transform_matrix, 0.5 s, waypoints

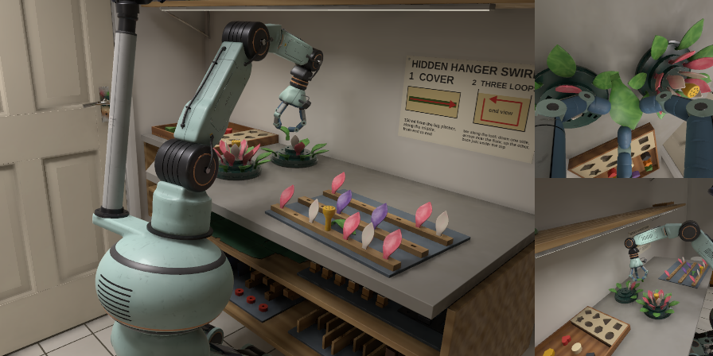R 490 77 144, -21 25 -95, -50 80 32, 39, tips 0 -26 132, 25 15 133, -22 14 132. Base. Camera -830 -818 499, 77 55 -32, 59 -81 2
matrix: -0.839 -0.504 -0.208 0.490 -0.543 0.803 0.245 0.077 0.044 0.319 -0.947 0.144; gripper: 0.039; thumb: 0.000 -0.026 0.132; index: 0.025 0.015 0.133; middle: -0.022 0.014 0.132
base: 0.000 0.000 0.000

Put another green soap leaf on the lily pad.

matrix: -0.598 -0.777 -0.199 0.568 -0.792 0.534 0.296 0.173 -0.124 0.334 -0.934 0.106; gripper: 0.024; thumb: 0.000 -0.023 0.131; index: 0.018 0.011 0.129; middle: -0.020 0.014 0.131
